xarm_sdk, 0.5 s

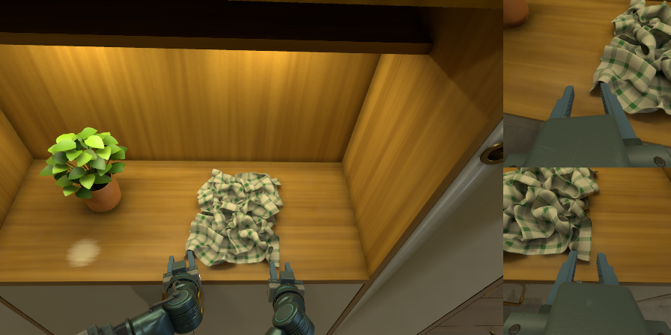R 714 11 912, 56 55 -62, 67 -74 -5, 28. L 547 213 913, 43 66 -62, 86 -51 5, 38. Camera 350 -182 1803, 48 42 -77, 69 -72 4
right.set_servo_cartesian([713.7, 10.9, 911.8, -175.9, -51.4, 39.2])
right.set_gripper_position(299)
left.set_servo_cartesian([547.0, 212.7, 912.6, 175.4, -51.5, 63.0])
left.set_gripper_position(404)

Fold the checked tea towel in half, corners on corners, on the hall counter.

right.set_servo_cartesian([737.0, 34.0, 891.4, -176.9, -44.7, 39.9])
left.set_servo_cartesian([573.7, 233.6, 902.7, 176.5, -48.3, 53.5])
